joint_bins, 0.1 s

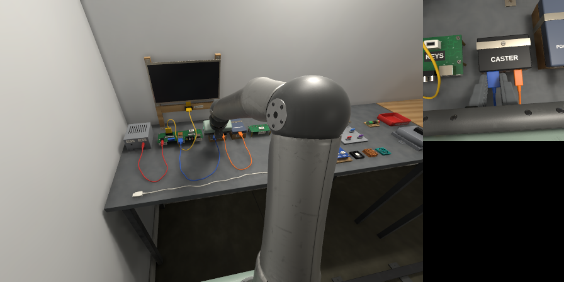R joints 15 19 20 106 -17 28 15, 622 14 51, 48 0 -87, 1 -100 1, 19. Torso joints 319. Base. Head -10 40. Camera 16 135 540, 75 -13 -64, -17 -99 0

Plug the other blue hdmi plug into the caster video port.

128 127 128 129 128 128 128 0 128 128 128 128 128 128
